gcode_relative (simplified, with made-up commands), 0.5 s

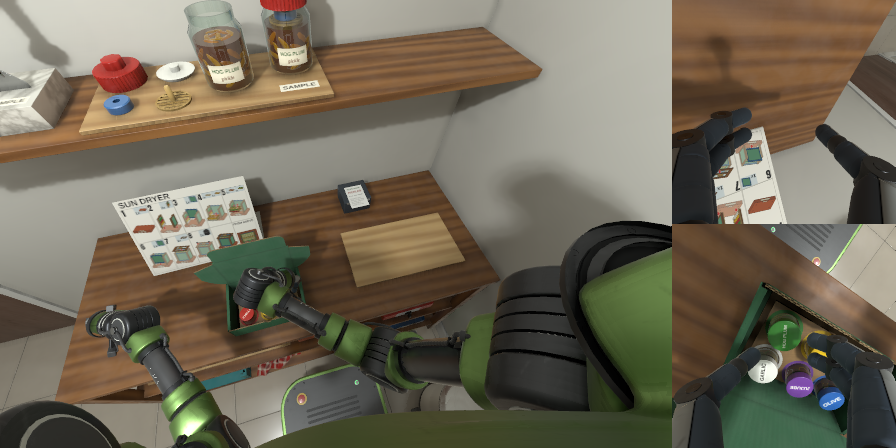R 409 67 107, 0 2 -100, -59 81 2, 48, tips 0 -33 145, 12 32 146, -12 32 146. L 462 543 139, 45 35 -82, -2 92 38, 66, tips 0 42 145, 12 -41 147, -12 -41 147. Base. Camera 101 -16 939, 54 -14 -83, -25 -97 0

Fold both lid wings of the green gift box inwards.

T1 G91 G1 X-0.4 Y0.1 Z10.1 A0.0 B0.0 C0.0 S48.9
T2 G91 G1 X0.0 Y0.0 Z0.0 A0.0 B0.0 C0.0 S66.5
